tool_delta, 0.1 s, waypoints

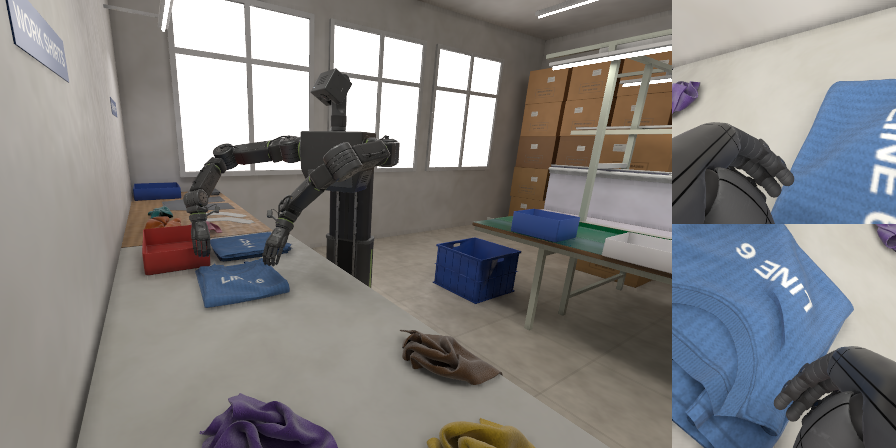R -501 420 1211, -13 97 22, 48 26 -84, 40, tips 13 13 105, 18 66 105, 4 65 105, -10 66 102, -23 68 92. L -221 403 1083, -17 98 9, 25 -5 97, 40, tips 13 -13 104, 18 -65 105, 3 -65 105, -11 -66 102, -23 -68 92. Base. Camera 514, 1 24 97, 100 -3 0

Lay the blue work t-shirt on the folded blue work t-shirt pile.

R500500500498500500501t500500500i500500500m500499500r500500500l500500500 L457491491505483487499t500499500i500500500r500500500l500501500 B500501500
